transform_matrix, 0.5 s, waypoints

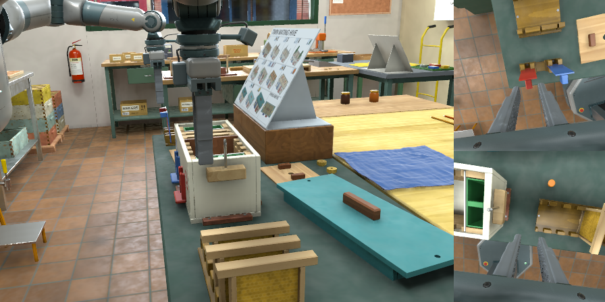R 454 -254 176, 0 0 -100, -17 -99 0, 32. L 537 533 144, 0 0 -100, -16 -99 0, 36. Base. Camera 253 -933 393, 32 90 -29, 94 -35 -3
right matrix: 0.986 -0.166 -0.003 0.454 -0.166 -0.986 0.004 -0.254 -0.003 -0.003 -1.000 0.176; gripper: 0.032
left matrix: 0.987 -0.164 0.005 0.537 -0.164 -0.987 -0.003 0.533 0.005 0.002 -1.000 0.144; gripper: 0.036
base: 0.000 0.000 0.000

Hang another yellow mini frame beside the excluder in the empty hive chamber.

right matrix: 0.986 -0.166 -0.003 0.456 -0.166 -0.986 0.002 -0.422 -0.003 -0.001 -1.000 0.160
left matrix: 0.986 -0.164 0.005 0.537 -0.164 -0.986 -0.001 0.532 0.005 0.000 -1.000 0.144
